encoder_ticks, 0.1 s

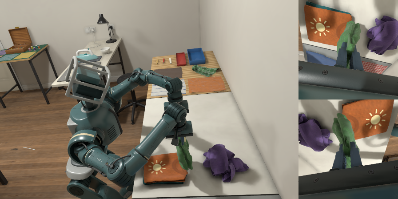R joints 108 45 -77 81 -68 107 -48, 485 -228 246, 0 26 -96, -100 -4 -1, 10. L joints 126 -12 -109 46 137 -92 -33, 482 -105 247, 1 -11 -99, 100 5 0, 8. Torso joints 253. Base. Camera 503 -1007 950, -13 85 -51, 99 7 -14
3280,2563,1173,2967,1276,3270,1497,10,3485,1916,804,2570,3602,998,1677,8,253,0,0,2048

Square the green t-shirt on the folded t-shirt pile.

3294,2549,1155,2938,1278,3268,1480,5,3475,1896,801,2516,3599,977,1654,4,254,0,0,2048
